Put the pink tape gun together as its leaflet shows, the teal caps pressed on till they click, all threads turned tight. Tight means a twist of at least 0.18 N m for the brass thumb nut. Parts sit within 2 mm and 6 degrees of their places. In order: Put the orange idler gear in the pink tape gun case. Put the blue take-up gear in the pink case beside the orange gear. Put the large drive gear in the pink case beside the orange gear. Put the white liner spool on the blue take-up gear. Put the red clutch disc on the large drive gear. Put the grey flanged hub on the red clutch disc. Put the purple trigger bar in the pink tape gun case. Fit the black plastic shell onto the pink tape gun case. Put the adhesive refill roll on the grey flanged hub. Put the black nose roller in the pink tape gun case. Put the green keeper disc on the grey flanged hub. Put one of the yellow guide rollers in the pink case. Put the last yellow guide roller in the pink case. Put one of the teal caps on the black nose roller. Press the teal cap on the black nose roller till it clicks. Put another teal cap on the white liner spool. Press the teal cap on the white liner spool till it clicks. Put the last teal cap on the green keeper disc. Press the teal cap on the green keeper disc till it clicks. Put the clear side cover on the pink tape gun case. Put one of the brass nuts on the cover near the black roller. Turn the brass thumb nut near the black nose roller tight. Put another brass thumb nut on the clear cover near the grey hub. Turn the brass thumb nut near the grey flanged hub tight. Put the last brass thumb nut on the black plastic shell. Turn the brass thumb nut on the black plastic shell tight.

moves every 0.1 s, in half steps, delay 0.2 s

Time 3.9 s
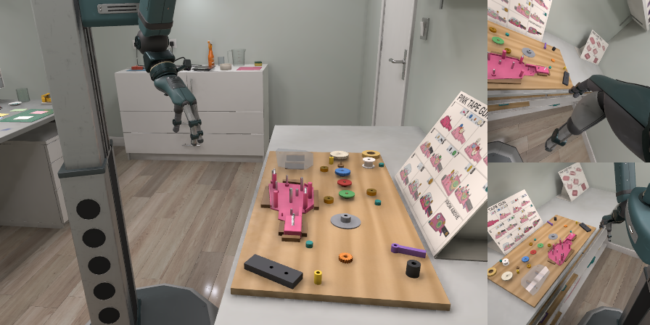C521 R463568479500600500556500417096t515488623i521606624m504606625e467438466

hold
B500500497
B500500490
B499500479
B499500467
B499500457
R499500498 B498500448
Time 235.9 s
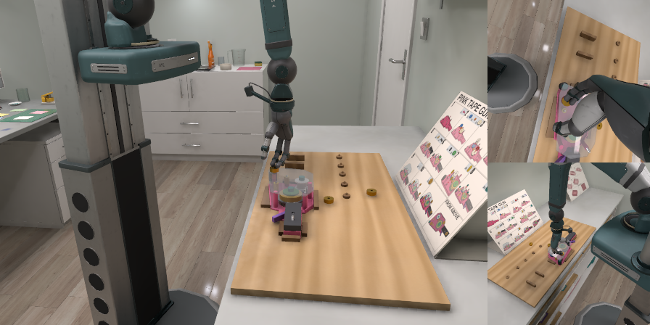C521 R514595503457580458557560556049t515514624i524578625m506579625e503450509

R494508510501626502500i501510500
R496508511501626502500i501510500m501506502
R499508512501624502500
R503508512501624502500i502510500m501506502
R505508511502624504500
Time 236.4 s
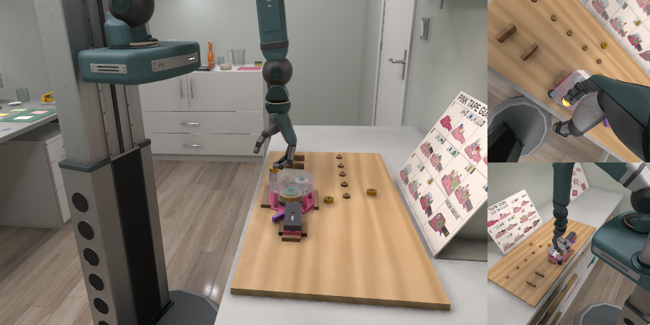C521 R513595508444581520576559473050t515514624i523579625m506580625e502450505

R507508510502624504500i502510501
R509510509501624502500
R510510506501624502500m501506501
R511510504501626502500i501510500
R512510501501626502500
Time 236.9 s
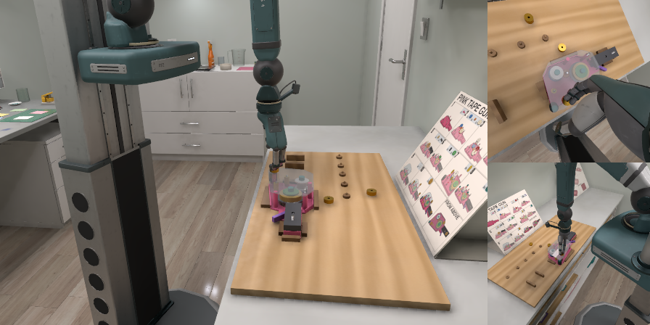C521 R516595511494580560510560421051t515514624i524579626m507580626e501449504

R510510498501624502500i501511500
R509510496501624502500m500505501
R508510494500624500500
R506510493500616500500
R505510496500576500500i501511499
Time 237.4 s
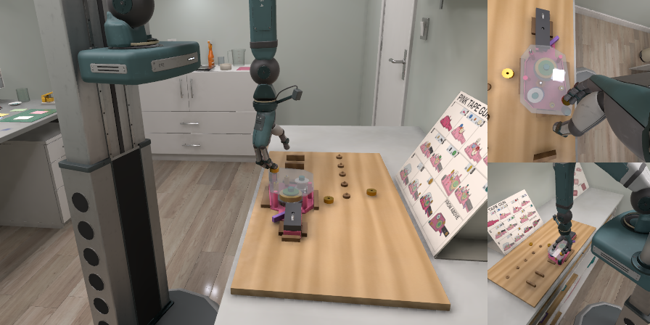C521 R521595509551580532433560457052t515514624i524580626m507581625e501448508

hold
Rm500504501
Ri501511500
hold
R501502502499482498500m500505501
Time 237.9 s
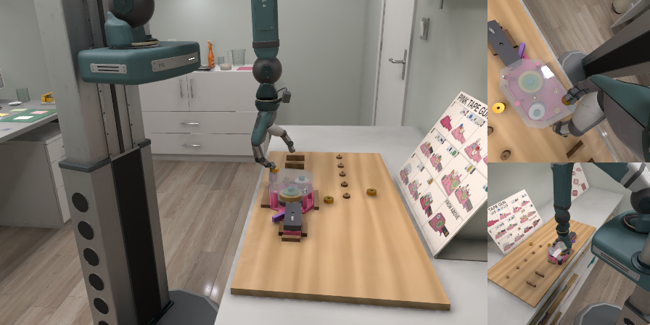C521 R522595507559580508420560490052t515514624i524580625m507581625e502448511

R500492504499456498500
R496490506500424500500
R494494507500396500500m500499500
R493498508499382498500i500502500m500496499
R492500506499378498500i500498500
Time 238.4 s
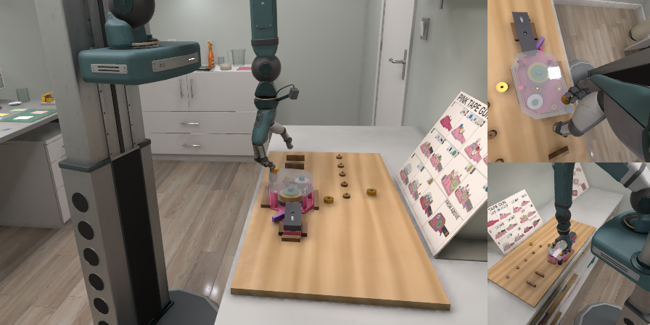C521 R521594509551580531431560459058t515514624i525589625m507585626e501447510

R491502504500378500500i500496501m500497499
R490502502500376500500i499493501
R489500501500376500500i499493500
R490498498500378500500
R491500495500378500500i500497499
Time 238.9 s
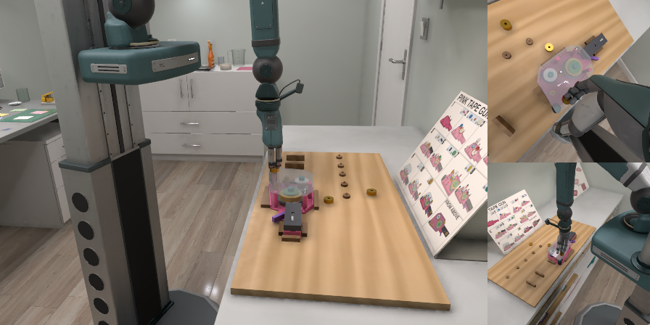C521 R517594512495580560507560420054t515514624i524585626m507581625e500447505

R492500493500376500500i500499500
R494500492500376500500
R493500490500378500500
R498500490500378500500
R499500489500378500500
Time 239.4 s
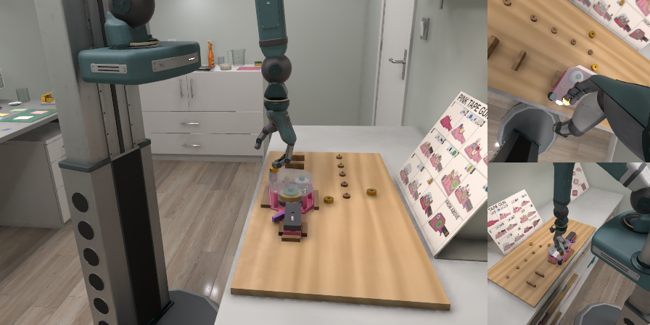C521 R513594509444580522575560471052t515514624i524581625m507581625e501448505

R501500488500378500500
R504500489500378500500
R507500492500376500500
R508500494500376500500
R509500496500378500500
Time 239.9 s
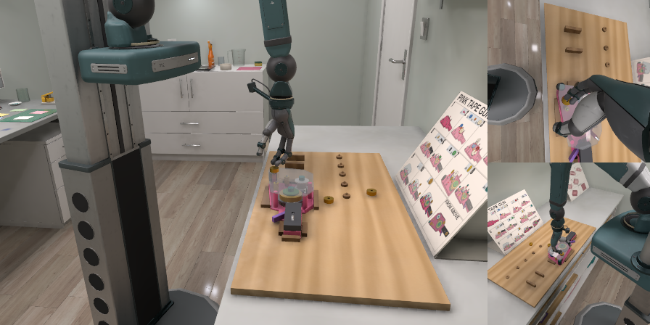C521 R513593503456580459559560554052t515514624i524581625m507581625e501448508

R509500496500378500500
R511500499500378500500
R510500502500378500500
R509500505500378500500
R509500505500378500500
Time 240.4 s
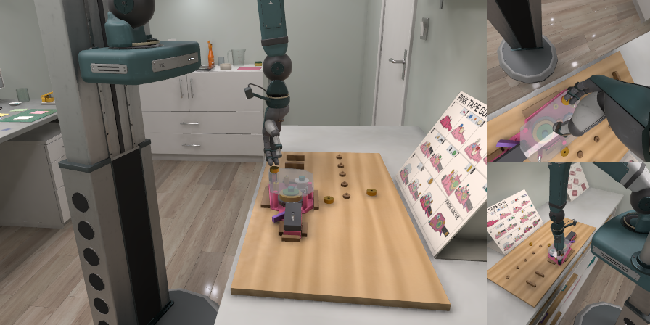C521 R518594502518580442477560576052t515514624i524581625m507581625e501448512

R507502506500390500500
R505506506500410500500
R503512505500450500500
R501514502500494500500
R498512496500546500500
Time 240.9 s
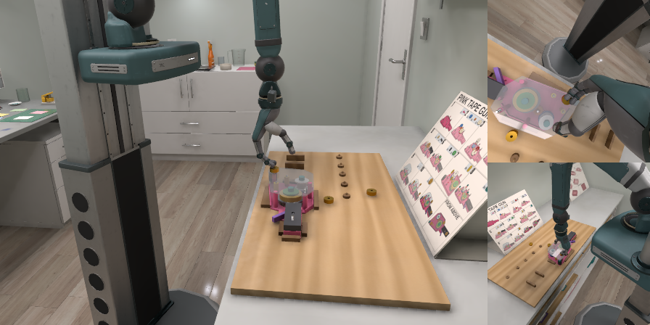C521 R522594505557580481424560525052t515514624i524581625m507581625e501448512

R497508493500590500500
R496506491500616500500m500502501
R496506491500624500500i501505500
R492506493499624498500i501506500m500503502
R490506494499626498500m500504502
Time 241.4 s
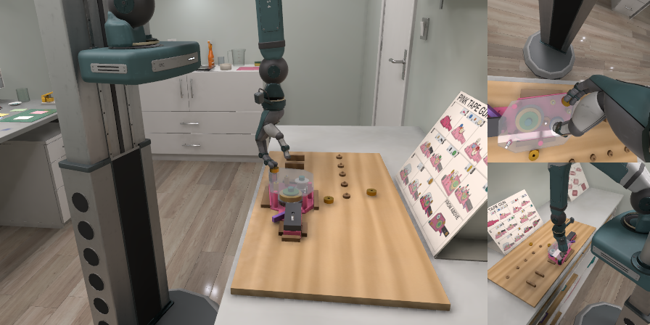C521 R520596503534580451453560565049t515514624i523577625m506578624e503449513

R489506496500626500500i501507501
R488506499500624500500i501507501m500505502
R488506503500624500500i501508501
R489506505500626500500m500505502
R490508507501626502500i502509500m500506501
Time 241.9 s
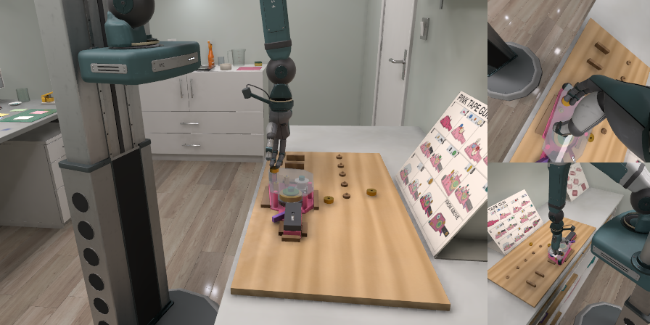C521 R515596503472580447538560570049t515514624i523578625m506579625e503450510

R493508508501624502500
R494508510501624502500i502509500
R497508512501624502500i502510500m501506501
R499508512501624502500m501506501
R502508513501626502500i502510500m501507501
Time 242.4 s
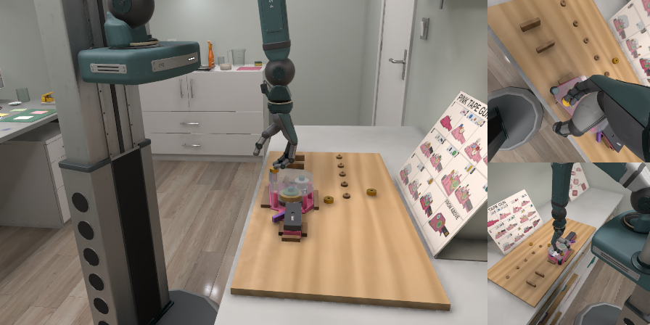C521 R513596507441580503580559496050t515514624i523578625m506579625e502450506

R503508512501626502500i502511501
R507508510501624502500m501506502
R509508509502624504500i502510500
R510510506502624504500
R511510504501624502500i502510500
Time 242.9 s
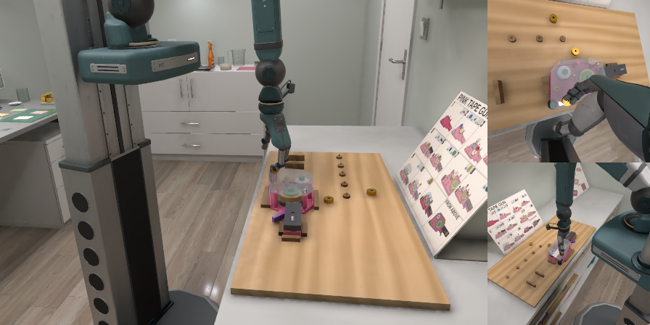C521 R515595511477580555532560427052t515514624i524579626m506581625e501449504

R512510501501624502500i502510500
R511510499501626502500
R510510498500624500500
R508510494500624500500i501510500
R507510492500624500500m500504501
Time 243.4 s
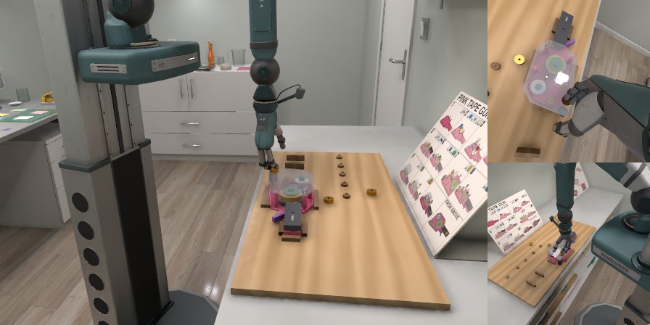C521 R520595510539580546448560440052t515514624i525580625m507581626e501448507

R505510496500590500500
R504510498500542500500
Ri500511500
Rm499504501
hold
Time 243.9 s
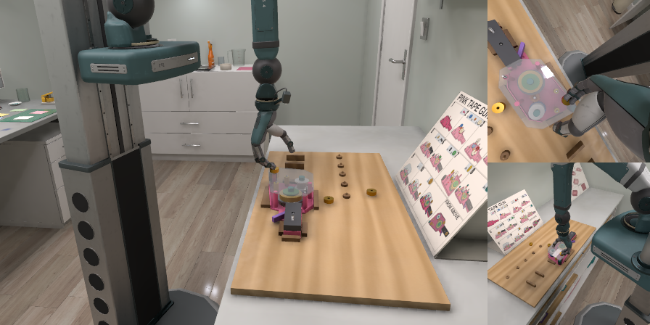C521 R522595507559580508420560490052t515514624i525580625m507581625e502449511

R501502502499482498500i500511500
R500492504499454498500
R497490508499422498500i500510500
R494494507499398498500m500499500
R493498508500384500500i500502500m500497499
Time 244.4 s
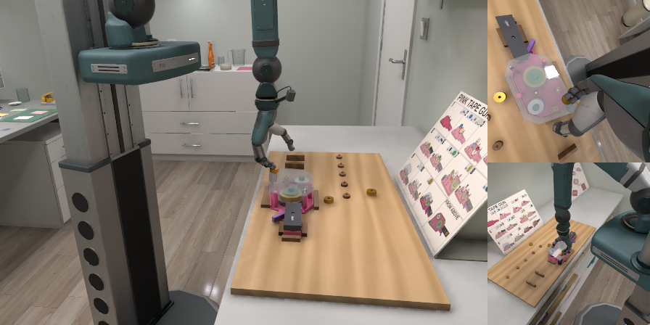C521 R522594508556580521425560472056t515514624i524586626m506584626e501448510

R493500512500378500500i500499500m500496499
R492502511500376500500i500496500
R487500506500376500500i500493500
R486500498500376500500i500493500
R487500495500378500500i500495500
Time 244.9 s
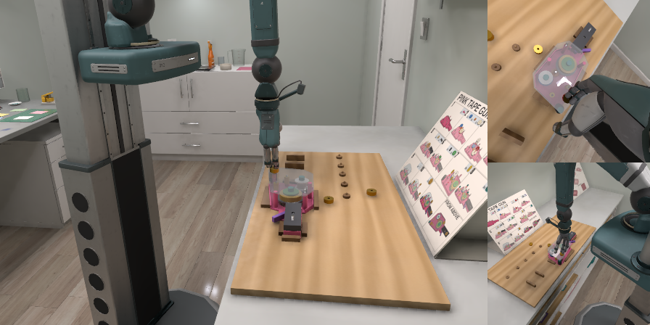C521 R518594512508580560489560421055t515514624i524587626m506581626e500447507

R488500493500378500500i500497500
R489500492500378500500
R492500488500378500500
R494500487500376500500
R496500486500376500500
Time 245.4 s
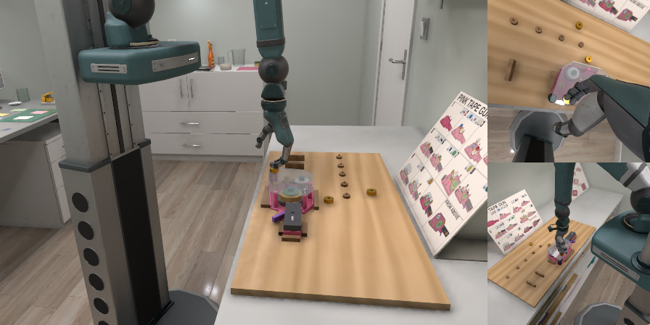C521 R512594510450580534566560455052t515514624i524581626m506580625e501448505

R499500485500378500500
R502500486500378500500
R507500488500378500500
R511500490500378500500
R511500490500378500500
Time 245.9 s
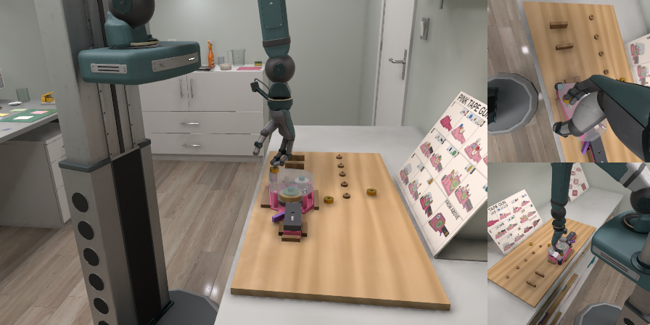C521 R512594504448580470569560540052t515514624i524581626m506580625e501448507

R511500495500378500500
R512500497500376500500
R513500500500376500500
R515500504500378500500
R512500507500378500500
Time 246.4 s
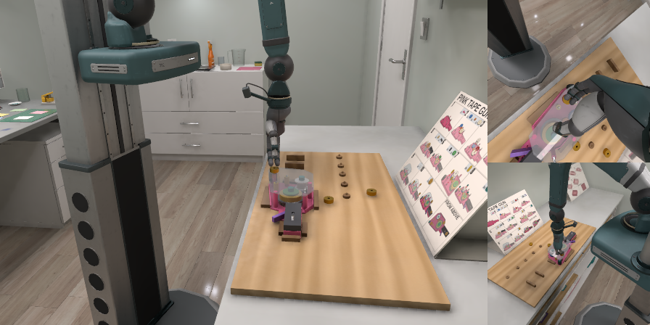C521 R517594501505580440494560580052t515514624i524581626m506580625e502448511

R511500508500378500500
R509502509500390500500
R506506508500410500500
R503510505500450500500
R500514500500494500500
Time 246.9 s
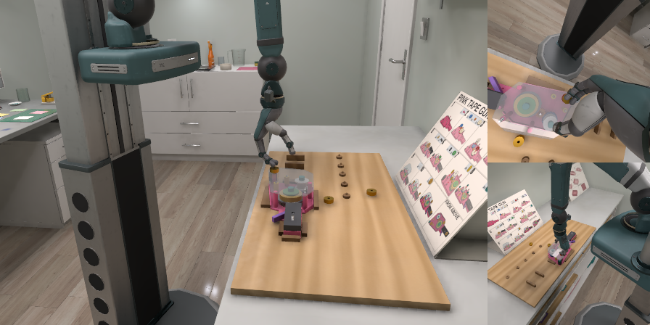C521 R522594504555580474428560534052t515514624i524581626m506580625e501448512

R497512495500546500500
R498508490500590500500
R497506488500614500500
R492506488499622498500i501504500m501503501
R490506489499624498500i501505500
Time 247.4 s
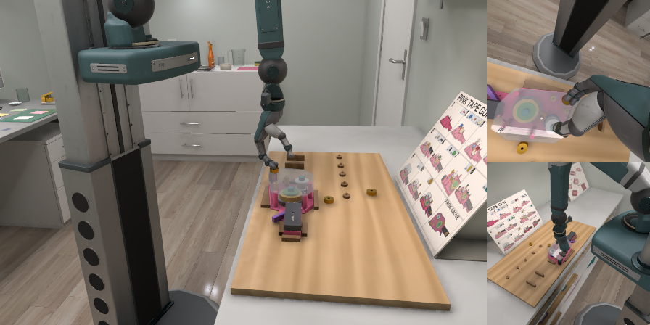C521 R521596503544580460440560553049t515514624i523577625m506578625e503450512

R488506493500624500500i501506500m501504501
R487506495500624500500
R484506499500624500500i501506501m501505501
R484506503500622500500i501507501
R485506505500622500500
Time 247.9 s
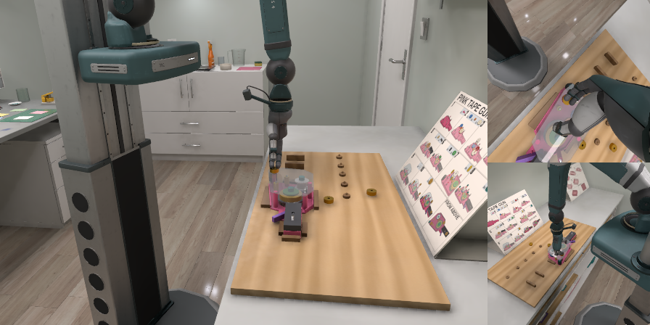C521 R516596501484580442521560577049t515514624i524578625m506578625e503450511

R486506509500624500500i501508500m501505501
R487506510501624502500
R490510511501612502500i501509500
R493514512501594502500m500505502
R495516513501584502500
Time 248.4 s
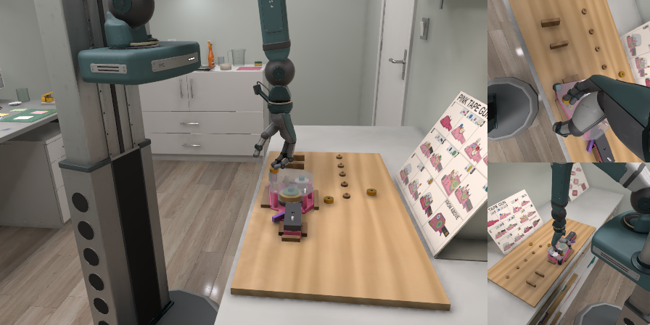C521 R512596505442580487579560517050t515514624i524578625m507580625e502450506

R495520513502582504500i502510501
R495522513502582504500i502512501
R496522515503586505500i503514501m501509503
R497522517503592505500i503516501m501511503
R499522516503598505500i504517501m502512504
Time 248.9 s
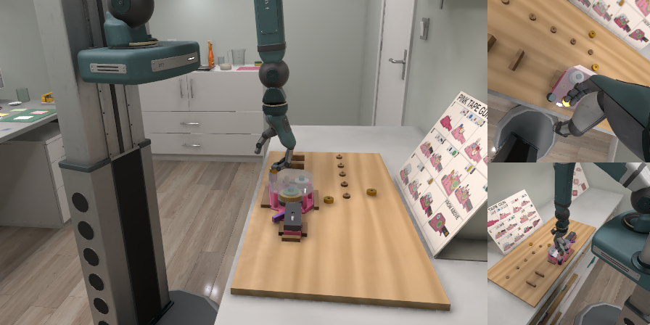C521 R513597509451581531570558458046t515514624i522574625m506576624e502450504

R501522517503600505500i504519500m501513504
R505522515503600505500i504520500m501514504
R504522514503572505500i505521500m500515504
R502522513501534506500i505522500m500516505
Ri505523500m500517505
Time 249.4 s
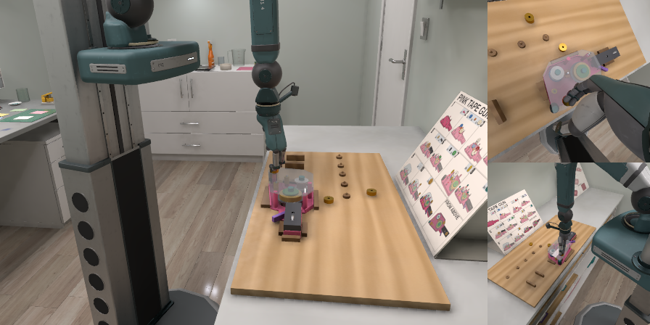C521 R516596511492580559514560421046t515514624i523575625m507576623e502450504

Ri505524499m499517505
Rm499518504
R498526510501508502500i506525498m499518504
R500526509501522502500m499519504
R501526511501534502500i506526498
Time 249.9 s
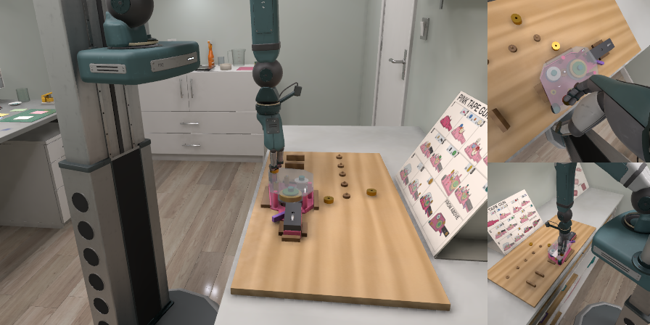C521 R516596511495580560508560420048t515514624i523576625m507577624e502450505

R502526510501538502500m498520504
R502526510501532502500i505526498m498520504
R501522511501518502500i505527498m498520504
R500520509m498521504
R499516507i504526498
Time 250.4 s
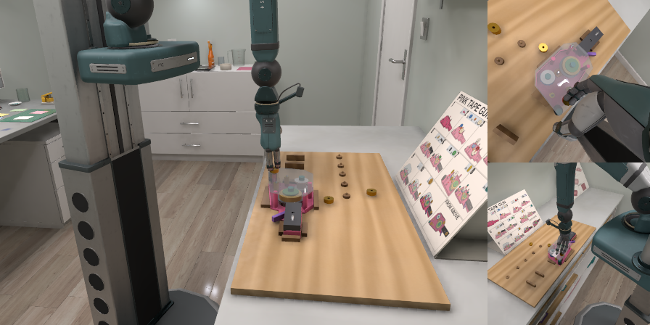C521 R518596511510580559488560421050t515514624i525578625m506578625e502449505

R498512505500504500500m499520502
R497508504i503524497
R498506501m499517500
Ri502520497m499515500
Ri502518498m499513500
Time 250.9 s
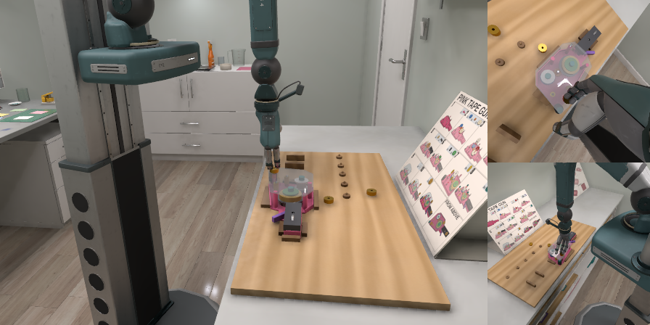C521 R518595512511580559487560421056t515514624i525585626m506584628e501448506

Ri501515498m499511499
R497510499i501514498m499510499
R499504498501500502500t500504500i499496500m500491499
R505492496500496500500t500508500i499490500m501488499
R522486490499486494500t500504500i499488500
R548492484496472486500t500503500i499488500m501493499
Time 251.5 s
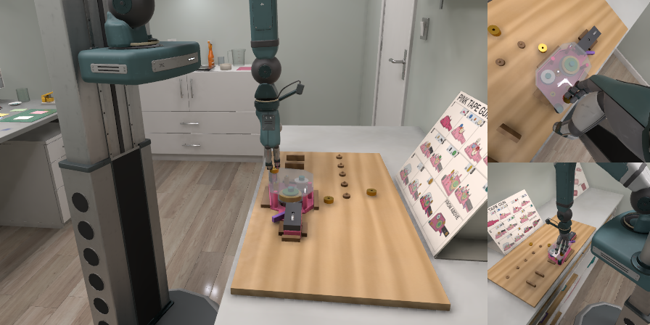C521 R518594512510580559487560421055t515515624i525586625m506584627e501448506

R567506477494458483500t500503500i499495500m500495499
R577516475491452480500i500495500
R581518475488448479500t500503500i500497500m500497500
R581516475485448478500m500498500
R580516473483448479500m500499500
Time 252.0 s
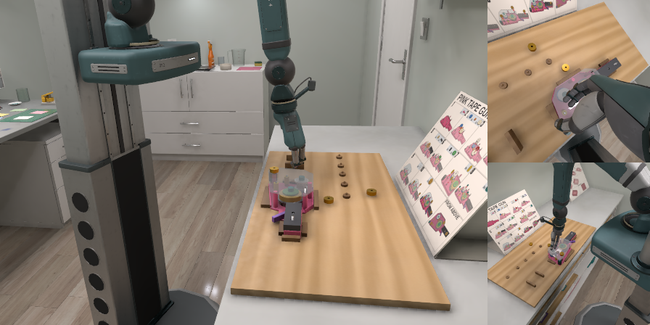C521 R533595507502582557521556420036t515521624i524572625m506572625e501449504

R578516474481446478500
R579518476477446480500
R579518476475446481500
R579516476474448482500
R579516476471448481500
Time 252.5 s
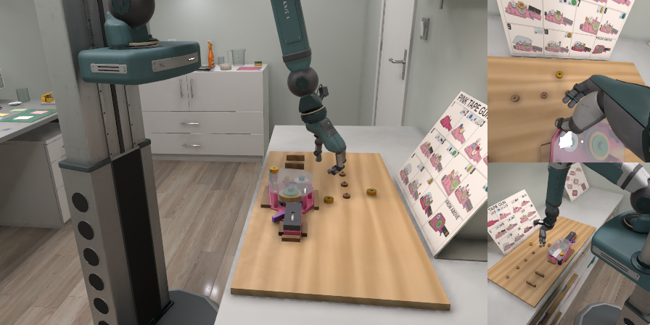C521 R554599500493591541567535434034t515522624i524571625m506571625e506458501

R579516476468448480500
R578518478466448481500
R568520481468454484500
R553526486474466488500
R533524491483480493500
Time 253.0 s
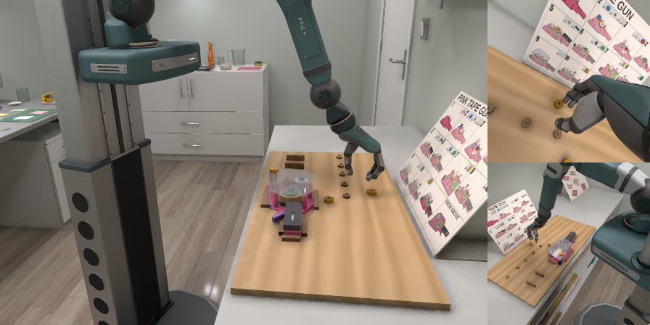C521 R575604493496599510595507468034t515522624i524571625m506571625e510470500

R514514496493490494500
hold
hold
hold
R501512506
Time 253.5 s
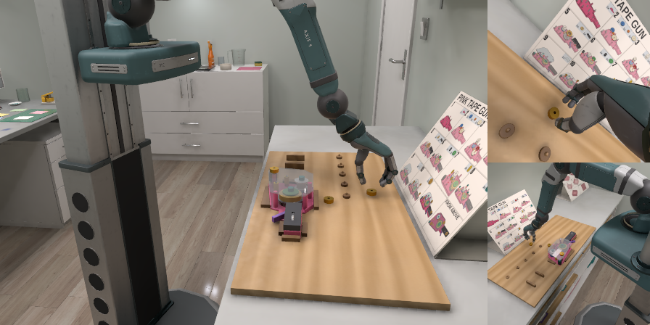C521 R581608491500600500598500481034t515522624i524571625m506571625e512477500

R503524512
R502530510500498500500
R500526504
R499524503
R500520500
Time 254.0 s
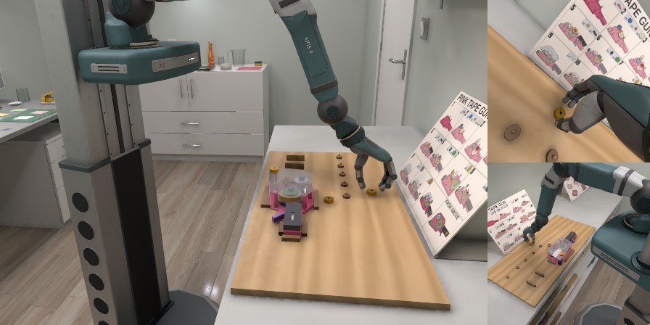C521 R581613492500600500598500482034t515522624i524571625m506571625e513481501

R498512501
hold
R500500500t500501500
hold
Rt500505500i500495500m500495500
hold
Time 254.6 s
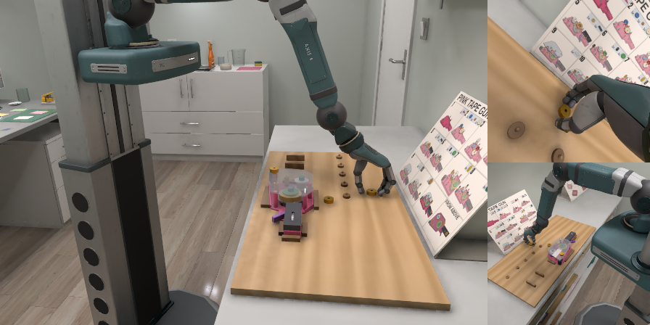C521 R581616493500600500598500482034t515522624i524571625m506571625e513484501

Rt500505500i500495500m500495500
Rt500505500i500494500m500495500
Rt500505500i500495500m500495500
Rt500505500i500494500m500495500
Rt500502499i500499499m500499499
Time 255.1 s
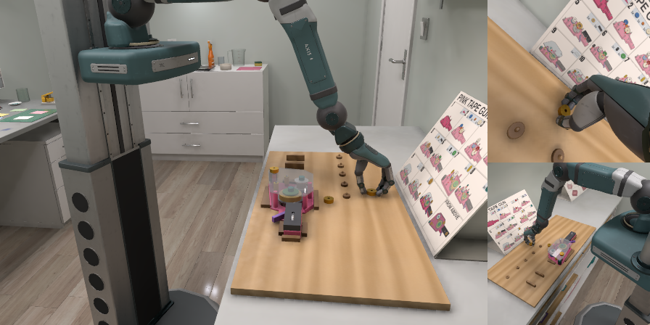C521 R581616493500600500598500482022t515527625i524564626m506564625e513484501

Rt500508498i499497499m500498499
Rt501514496i499494498m500495498
Rt501518495i499492498m499493497
R499498498t501516495
R491482495t501516495i498491497m499492497
R478466491500502500500
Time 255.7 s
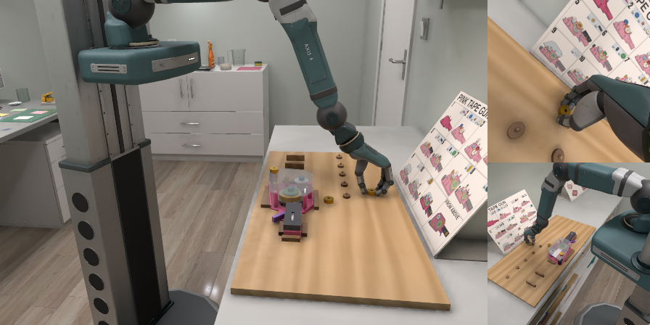C521 R581616493500600500598500482018t515529624i524562626m507562625e513484501

R449462480500506500500t502513497i498492498m500494498
R421466469500510500500t501511497i499493498m500495498
R408468464501512502500t501512497
R402468462501512502500t501514496i499492497m500494497
R402468462500514500500t502516495i499491497m500493497
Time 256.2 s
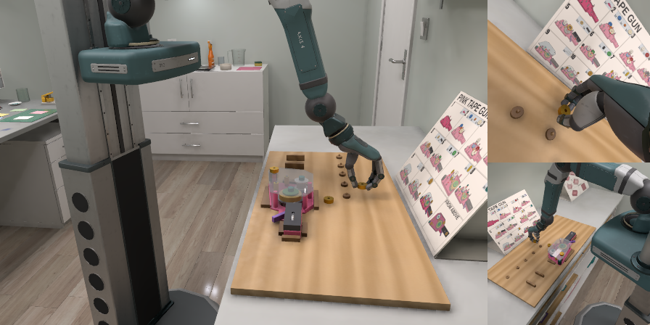C521 R571609489501600500598499478018t515529624i524562626m506562625e511474498

R404468461500514500500
R403468460501516502500
R406470461501516502500
R425484469500512500500
R449500478498508501500
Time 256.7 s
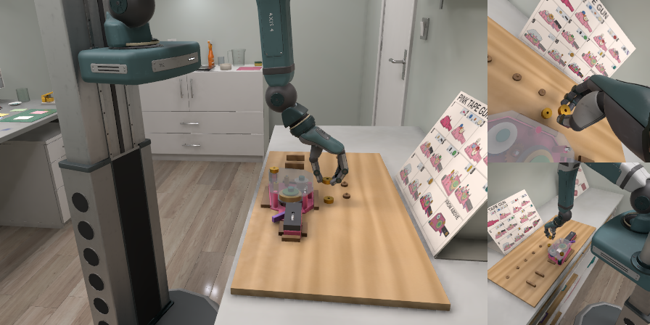C521 R546600479501600500594500466017t515529624i525562625m506562625e504461490

R473506486
R490504494501502502500t501511497i498493498m500495498
hold
hold
R499502498m500496499
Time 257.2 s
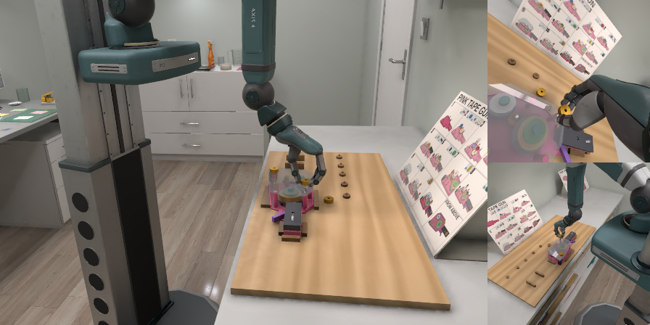C521 R534599474500600500591500459018t515529624i524562625m506562625e500458485

R498504496
R499506498
R500506500500500500500
R500508500
R500508500
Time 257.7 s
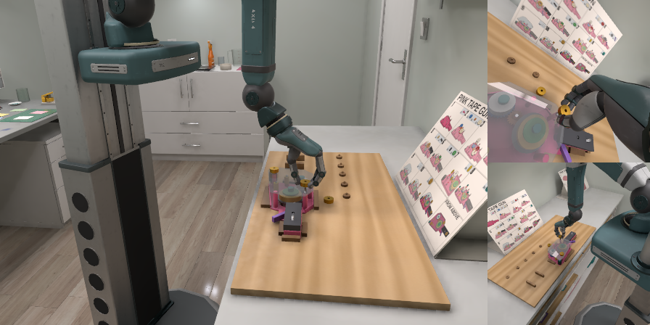C521 R534599474500600500591500459018t515529624i524562626m506562625e501459485

R500508500
R500510500
hold
hold
Rt502512497m500494498
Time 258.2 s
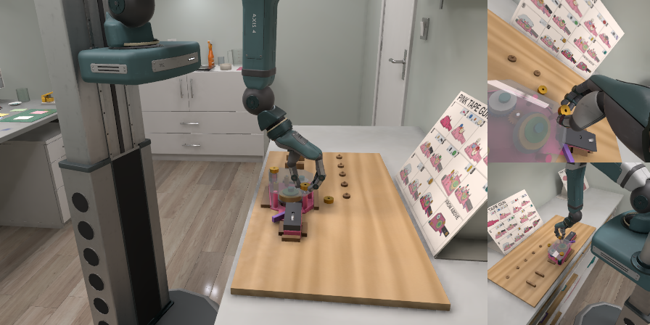C521 R534602474500600500591500459018t515529624i524562626m506562625e502461484

hold
Rt501509498i499494498m500496498
Rt500503499i500498499m500499499
R500498500t500499500i500501500m500501500
Rt500497500i500503500m500503500
R500494500t500495500i500505500m500505500
R499480498498494505500t500483500i501519500m500517500
R497468499494484516500t500487500i500516500m500516500
R495468498489458536500
